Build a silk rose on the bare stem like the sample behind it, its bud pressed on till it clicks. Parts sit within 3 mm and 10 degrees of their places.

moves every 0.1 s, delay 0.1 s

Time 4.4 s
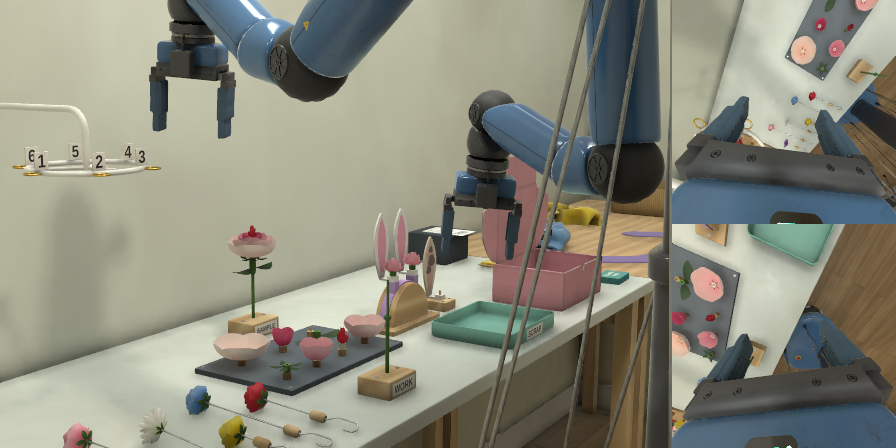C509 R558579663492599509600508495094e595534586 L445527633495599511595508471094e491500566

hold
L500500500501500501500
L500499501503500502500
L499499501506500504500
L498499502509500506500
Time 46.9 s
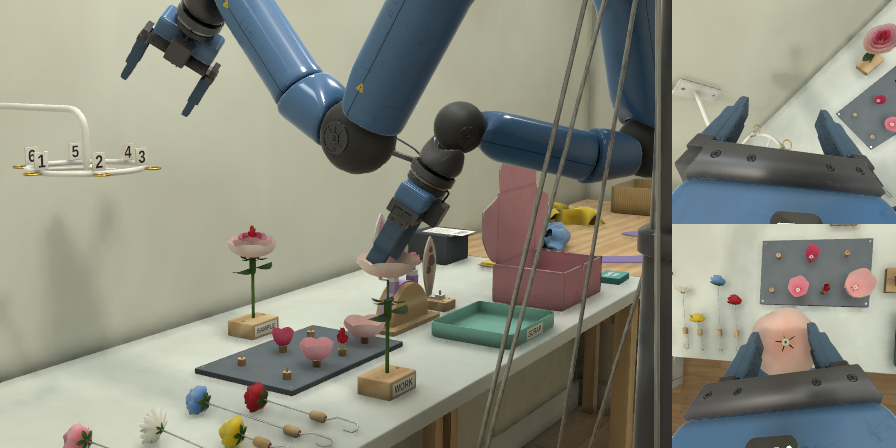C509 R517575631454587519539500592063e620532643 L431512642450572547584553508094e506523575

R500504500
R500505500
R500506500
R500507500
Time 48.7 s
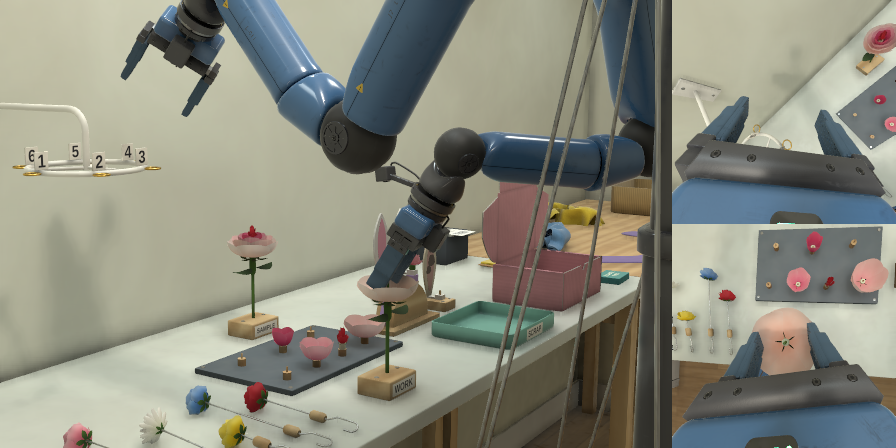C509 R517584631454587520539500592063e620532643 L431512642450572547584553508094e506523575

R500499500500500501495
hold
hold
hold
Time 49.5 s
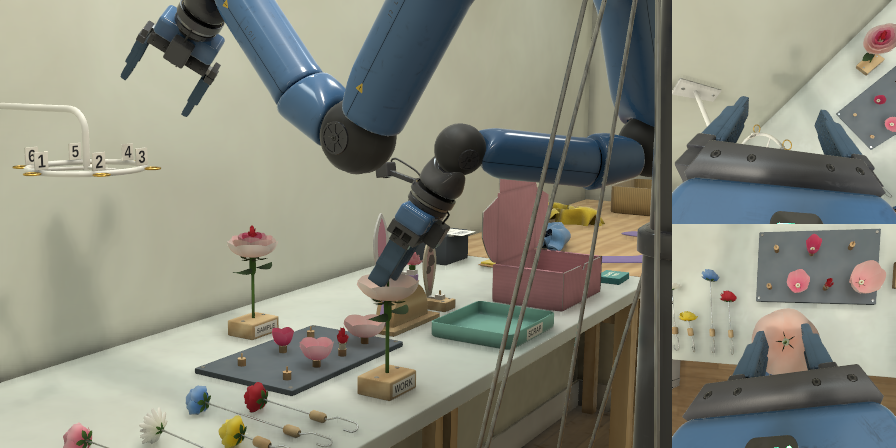C509 R517581632454586520539500592048e620532643 L431512642450572547584553508094e506523575

R498488516500504499500
R496495532500507500500
R495503545500510500500
R495510551500511500500
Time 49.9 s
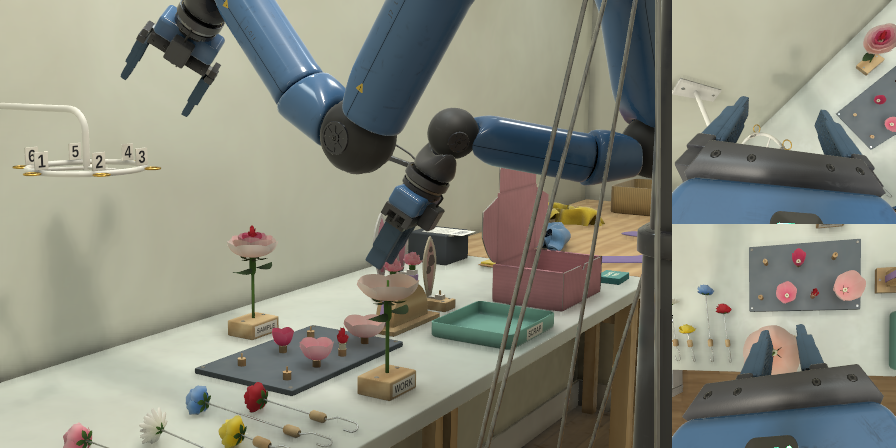C509 R516577642456587523546500589030e621532640 L431512642450572547584553508094e506523575

R494516552501511500500
R494521551501511500500
R494524549501511500500
R495526547501510500500
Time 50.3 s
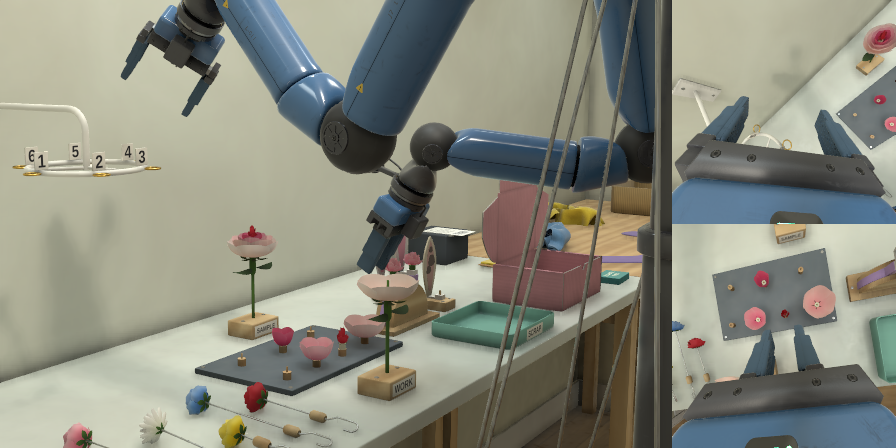C509 R513585665460587529560500580030e616533633 L431512642450572547584553508094e506523575

R495528546501509500500
R496528543500509500500
R496527538500508500500
R497523527501506500500
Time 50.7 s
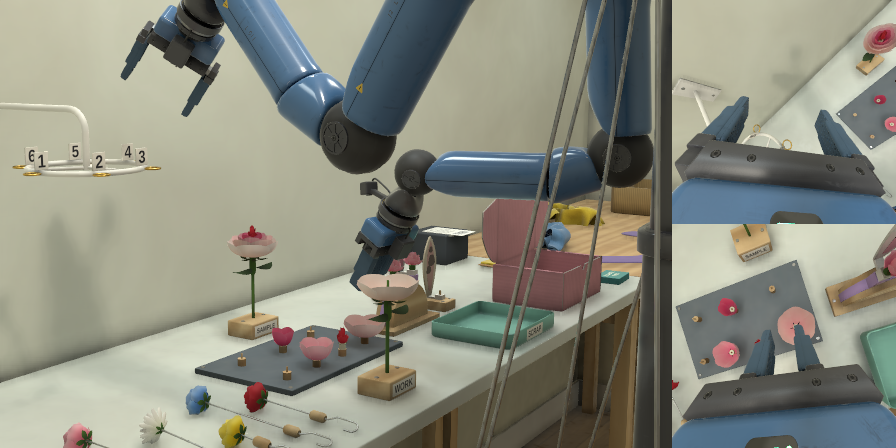C509 R512597684465587534571500571030e606535633 L431512642450572547584553508094e506523575

R499518514
R500512505
R500507502
hold
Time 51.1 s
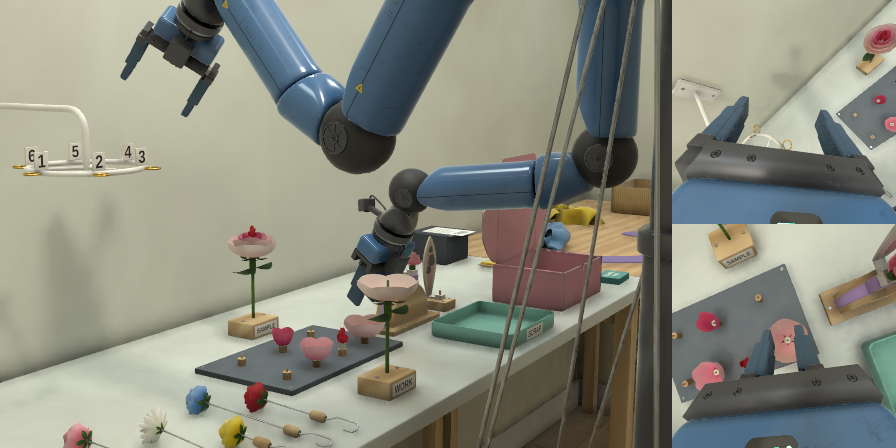C509 R511605690467587536573500568030e601535634 L431512642450572547584553508094e506523575

hold
hold
R500507500
R500514500
R499515500
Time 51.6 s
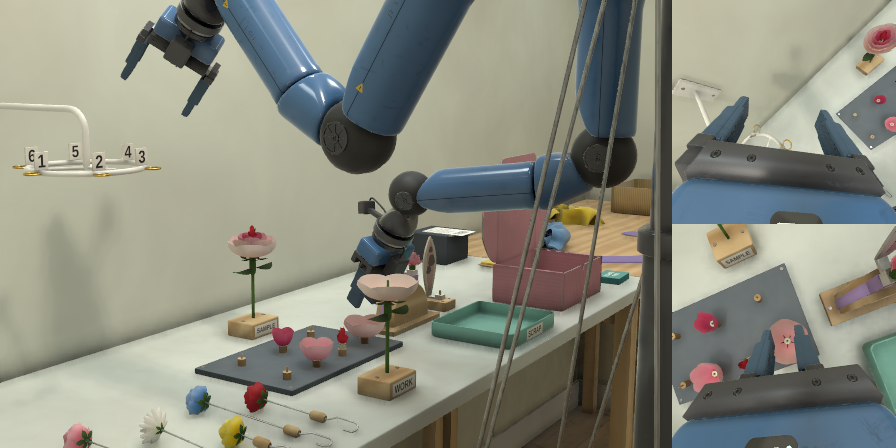C509 R511606690466587537573500568030e600535635 L431512642450572547584553508094e506523575

R500514500
R500511499
R500508500
R500505500
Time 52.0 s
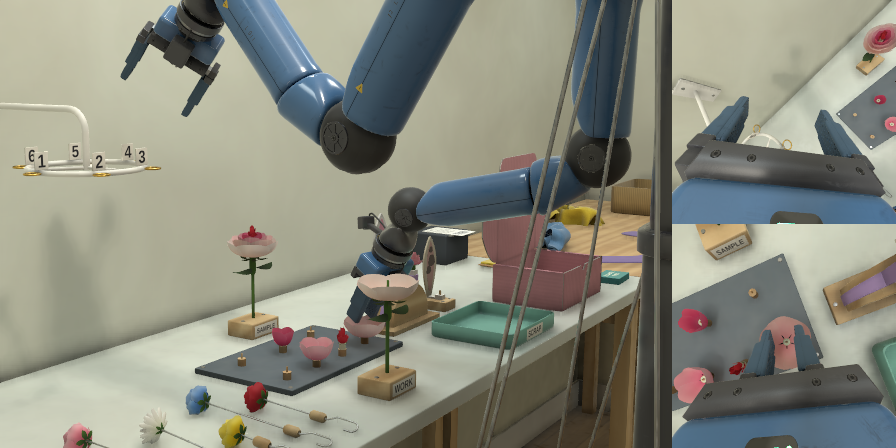C509 R511613690466587537573500568030e598535636 L431512642450572547584553508094e506523575

R501503500500500500517
hold
hold
hold
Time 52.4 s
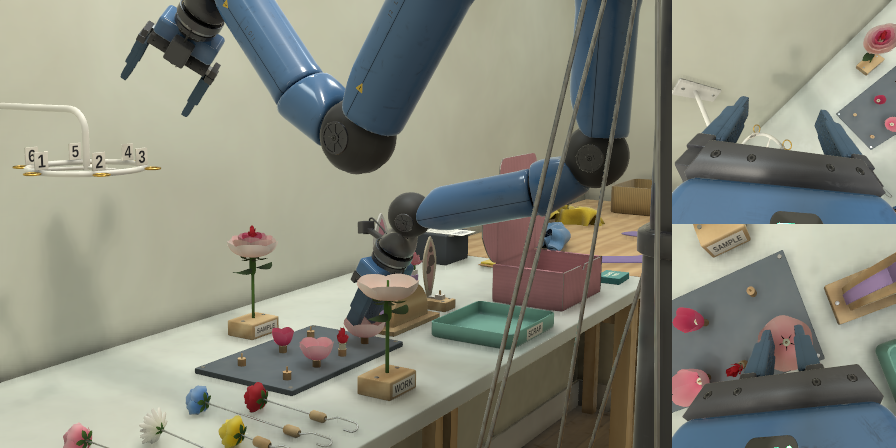C509 R511614690466587537573500568030e598535636 L431512642450572547584553508094e506523575

hold
hold
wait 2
R500498500
R500496500
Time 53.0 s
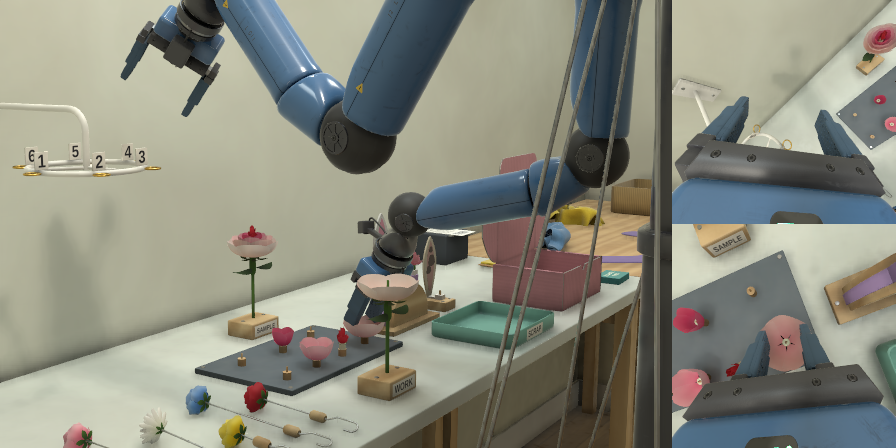C509 R511614690466587537573500568044e598535636 L431512642450572547584553508094e506523575

R500492500
R500488499
R500484499
R501479497
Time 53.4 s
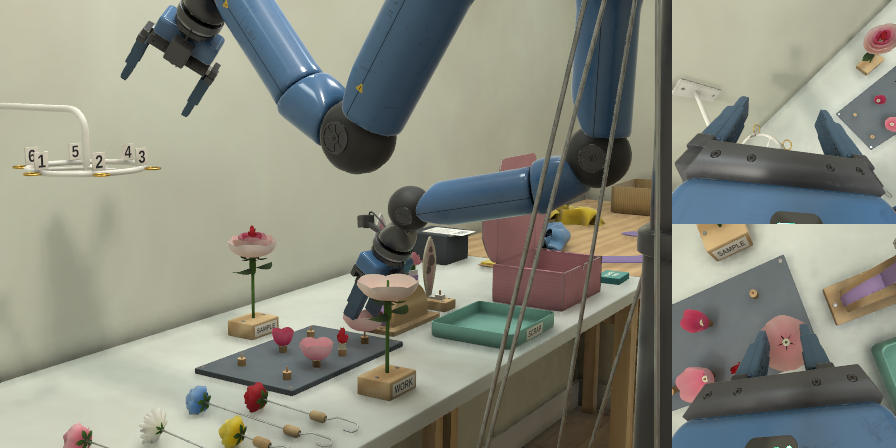C509 R511611690466587537573500568044e599535635 L431512642450572547584553508094e506523575

R501469489500498500500
R502461482500495500500
R503457477500494500500
R503456474500494500500
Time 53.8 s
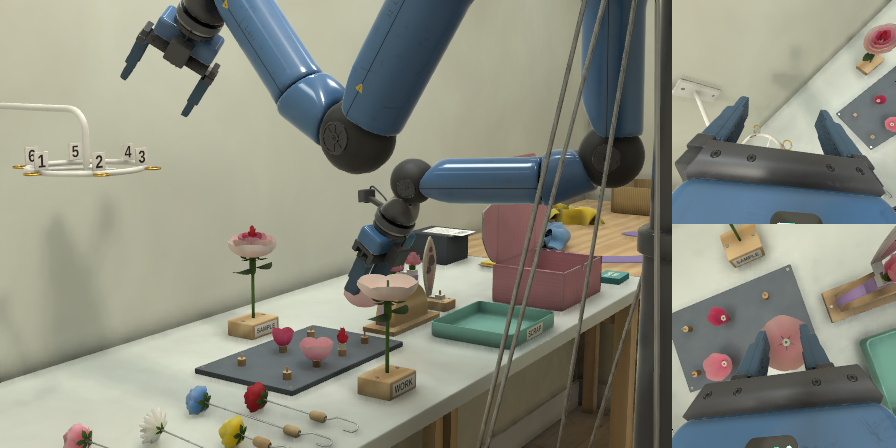C509 R511598686465587535571500571044e604535633 L431512642450572547584553508094e506523575

R503458471500493500500
R503462468500492500500
R503467465499490500500
R503473461499488500500
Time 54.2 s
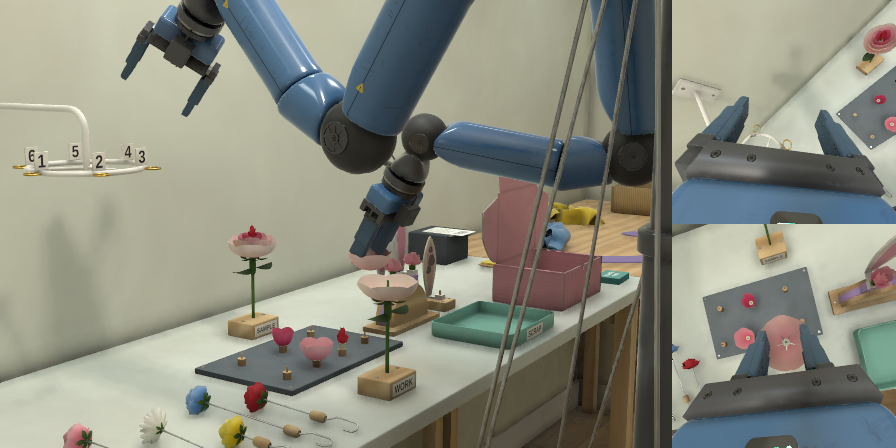C509 R513579673461587532563499578044e612534632 L431512642450572547584553508094e506523575

R504481457500485500500
R505488455500483500500
R505494452500483500500
R505498451499483500500
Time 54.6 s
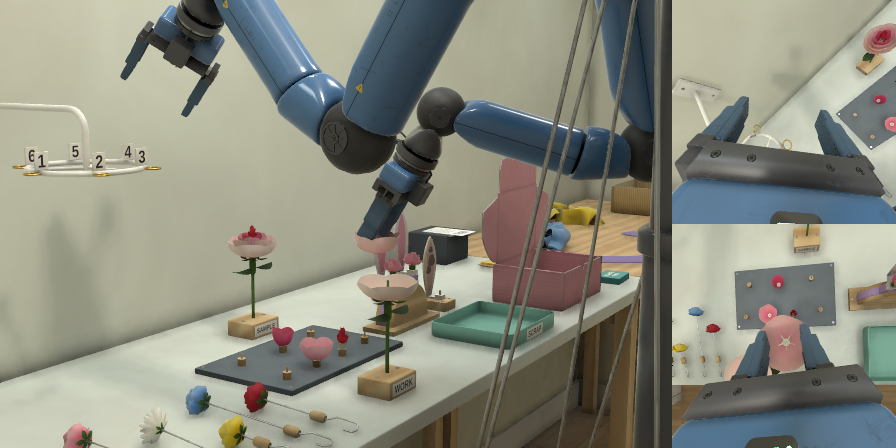C509 R514570655455587523545499589044e619533634 L431512642450572547584553508094e506523575

R505502456499484500500
R504505462499486500500
R503508473499491500500
R501510484
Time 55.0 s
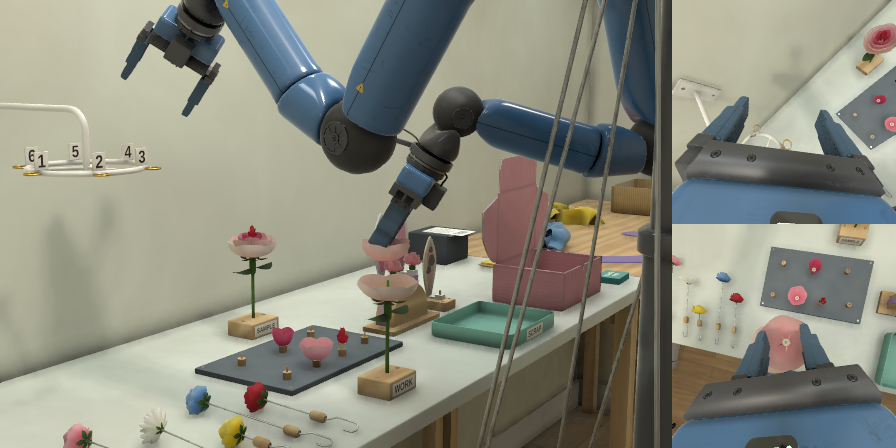C509 R516570635451587512523500597044e623532640 L431512642450572547584553508094e506523575

R501509492500499500500
R500506496
hold
hold
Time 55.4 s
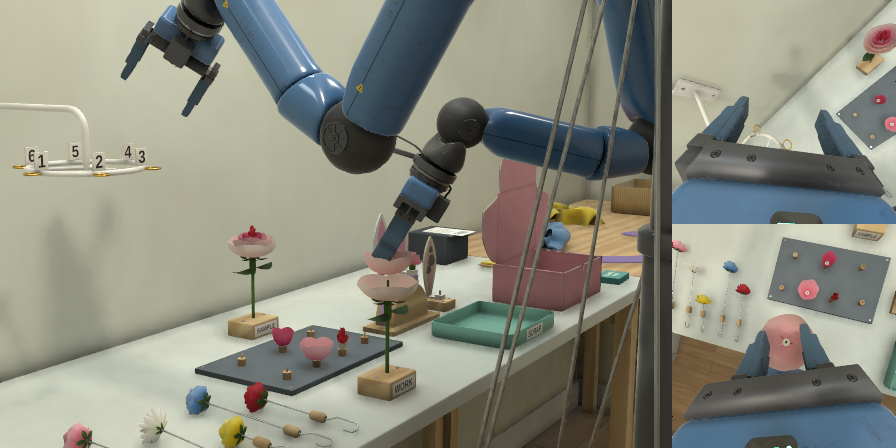C509 R516573631451587510519500598044e623531642 L431512642450572547584553508094e506523575

hold
R501503500
R501505500
R500505500
R500504500
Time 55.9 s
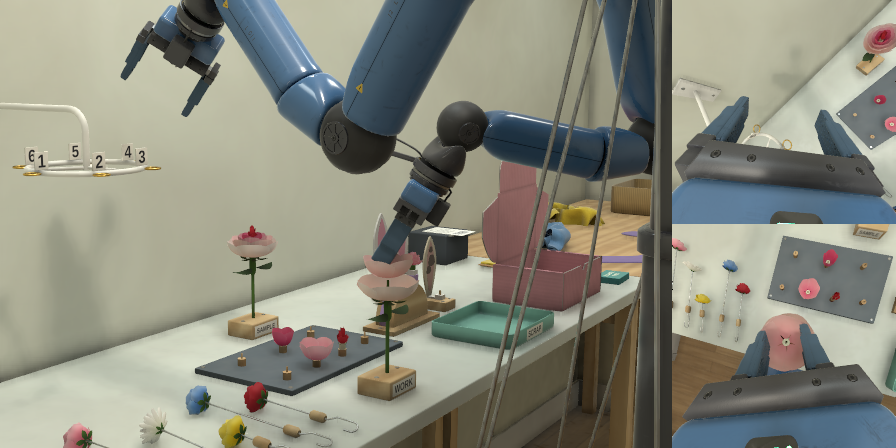C509 R517575631451587510519500598044e623531642 L431512642450572547584553508094e506523575

R500504500
R500505500
R500508500
R500510500
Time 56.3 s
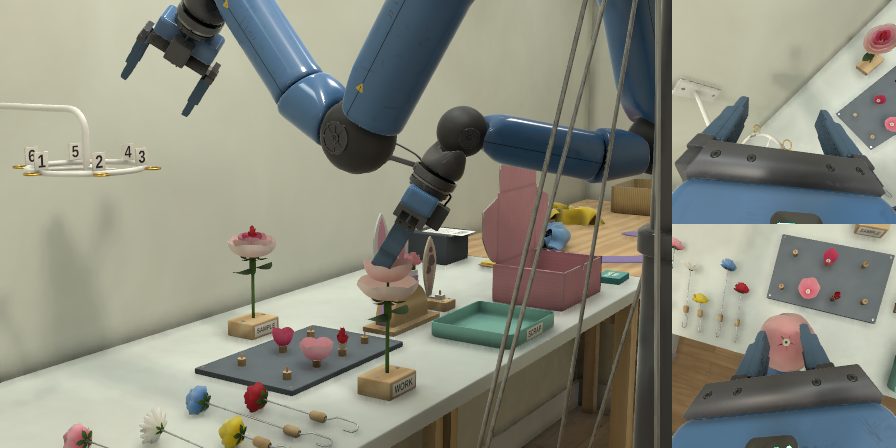C509 R517577631451587510519500598044e623531642 L431512642450572547584553508094e506523575

R500509500
R501509500
R501507500
R500504500
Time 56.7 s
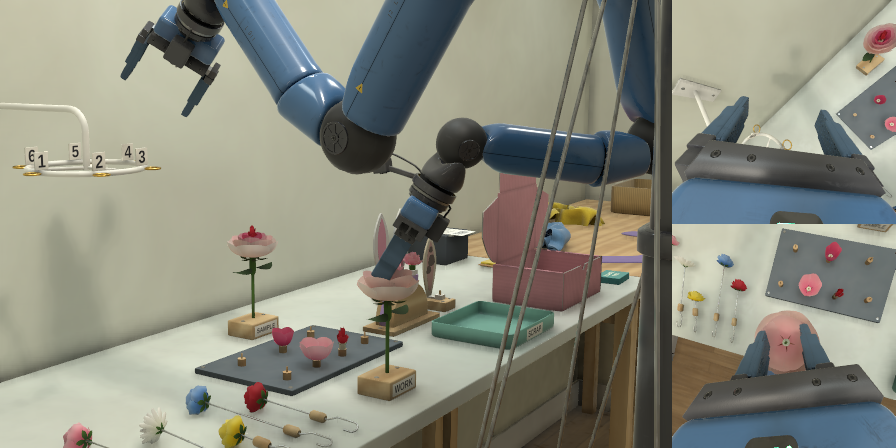C509 R517581631451587510519500598044e624531642 L431512642450572547584553508094e506523575

hold
hold
R500501500500500500490
R500500500500500500490
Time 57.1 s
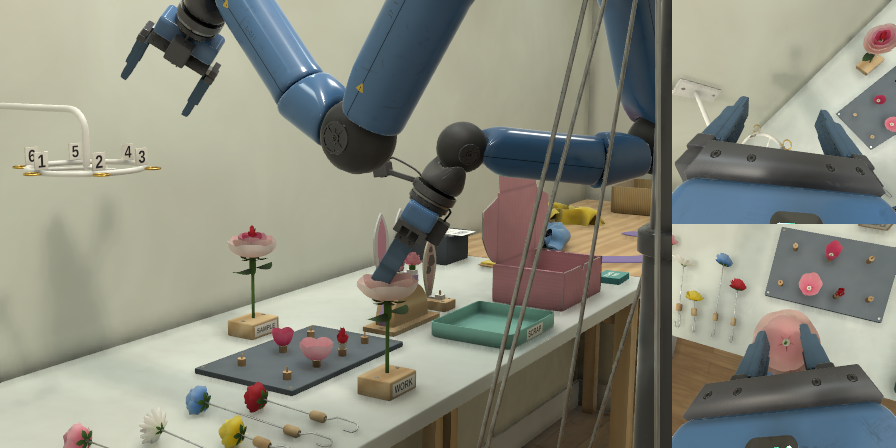C509 R516582631451586510519500598044e624531642 L431512642450572547584553508094e506523575

R500500500500500500490
hold
R500500500500500500490
R500500499500500500496
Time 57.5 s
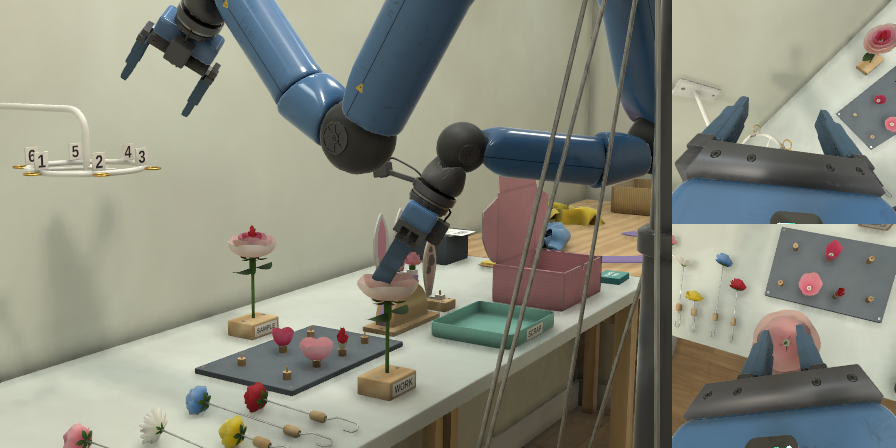C509 R516582631451586510519500598034e624531642 L431512642450572547584553508094e506523575

hold
hold
hold
hold
